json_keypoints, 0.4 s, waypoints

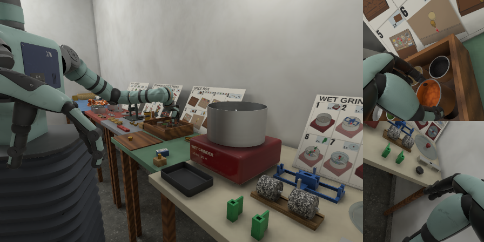R 310 -428 261, 0 0 -100, 100 0 0, 81, tips 13 -10 103, 18 89 104, 3 90 105. L 519 425 75, -1 0 -100, -50 -87 0, 24, tips 13 -14 104, 14 -64 105, 5 -38 53. Base. Camera 445 -671 364, 10 97 -24, 99 -10 -2
{"right": {"points": [310.6, -428.3, 381.1, 260.0, -428.0, 261.2, 360.6, -428.0, 261.0], "thumb": [12.6, -10.3, 103.3], "index": [17.8, 89.0, 104.3], "middle": [3.4, 89.6, 105.3]}, "left": {"points": [520.0, 425.5, 195.1, 508.3, 406.2, 75.2, 530.4, 444.5, 75.0], "thumb": [12.9, -14.1, 104.3], "index": [13.6, -64.2, 105.2], "middle": [5.4, -37.7, 53.2]}, "base": [0.0, 0.0, 0.000]}

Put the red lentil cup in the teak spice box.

{"right": {"points": [310.3, -428.4, 381.2, 259.9, -428.2, 261.2, 360.5, -428.2, 261.1]}, "left": {"points": [519.1, 425.1, 191.9, 511.5, 412.4, 71.9, 525.9, 437.5, 71.8], "thumb": [14.9, -35.3, 99.4], "index": [15.4, -43.0, 100.2], "middle": [5.4, -37.3, 53.4]}}
